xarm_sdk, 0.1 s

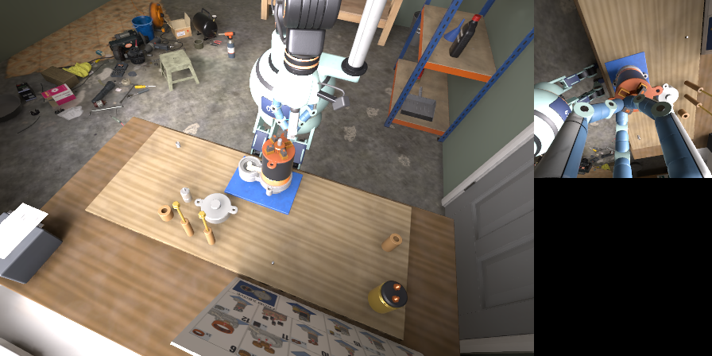R 372 122 1033, 1 1 -100, 71 -71 0, 3, tips 0 -7 144, 10 4 146, -10 4 145. Base. Camera 782 206 1438, -54 -17 -82, -36 93 4
arm.set_servo_cartesian([371.7, 122.3, 1033.2, 179.9, -0.6, 44.9])
arm.set_gripper_position(19)
arm.move_thumb(0.0, -7.4, 144.0)
arm.move_index(10.3, 3.6, 145.6)
arm.move_middle(-9.9, 3.6, 145.3)
base.move(0.0, 0.0, 0.0)

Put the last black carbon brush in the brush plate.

arm.set_servo_cartesian([372.0, 122.5, 1033.2, 179.9, -0.6, 45.0])
arm.set_gripper_position(0)
arm.move_thumb(0.0, -3.8, 142.3)
arm.move_index(0.0, -0.1, 139.9)
arm.move_middle(0.3, -0.2, 139.7)
